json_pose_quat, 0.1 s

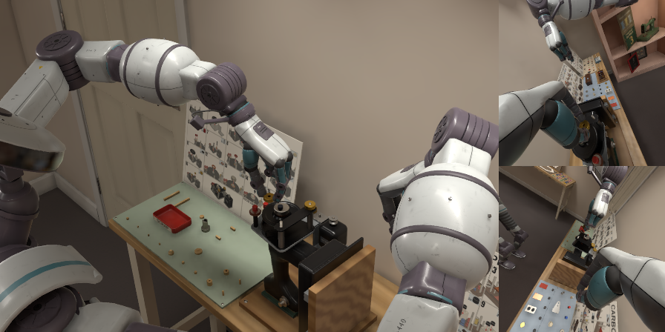R 675 -411 1179, -2 -17 -99, 11 98 -17, 0, tips 21 49 152, 25 66 155, 9 55 85. L 633 -90 1135, 0 -3 -100, -30 95 -3, 7, tips 21 -40 153, 23 -77 155, 9 -56 79. Base. Camera -111 -908 1948, 53 63 -56, 75 -67 -4
{"right": {"position": [0.675, -0.411, 1.179], "rotation": [0.006, -0.057, -0.995, 0.084], "gripper": 0.000, "thumb": [0.021, 0.049, 0.152], "index": [0.025, 0.066, 0.155], "middle": [0.009, 0.055, 0.085]}, "left": {"position": [0.633, -0.090, 1.135], "rotation": [0.002, 0.150, -0.989, 0.014], "gripper": 0.007, "thumb": [0.021, -0.040, 0.153], "index": [0.023, -0.077, 0.155], "middle": [0.009, -0.056, 0.079]}, "base": [0.000, 0.000, 0.000]}

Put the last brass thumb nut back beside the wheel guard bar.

{"right": {"thumb": [0.021, 0.051, 0.152], "index": [0.026, 0.063, 0.154], "middle": [0.009, 0.054, 0.086]}, "left": {"position": [0.629, -0.121, 1.129], "rotation": [0.001, 0.153, -0.988, 0.018], "gripper": 0.000, "thumb": [0.022, -0.054, 0.149], "index": [0.026, -0.062, 0.151], "middle": [0.009, -0.055, 0.079]}}
